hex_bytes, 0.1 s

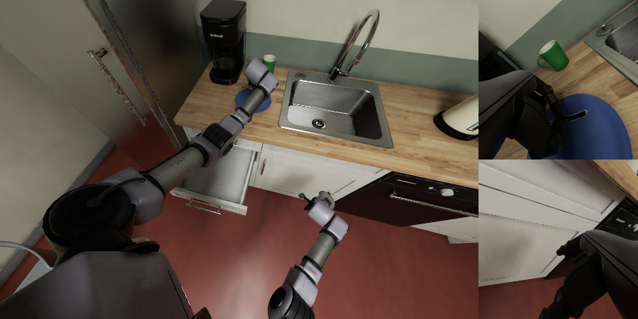R 378 798 221, 2 99 10, 81 -7 58, 96, tips 15 -12 123, 26 105 124, 5 106 125, -16 106 122, -40 102 103. L 96 536 715, 2 99 12, -15 12 -98, 0, tips 15 -37 108, 21 -51 110, 5 -44 69, -11 -41 62, -27 -39 56. Base. Camera 1519, 0 86 50, 100 0 0

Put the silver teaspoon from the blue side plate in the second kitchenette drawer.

8008008008008008000008008008008008008008008008008008008008008008007CA87A7F0800800800FFF800800800800800800800800800800800800800800800800800800
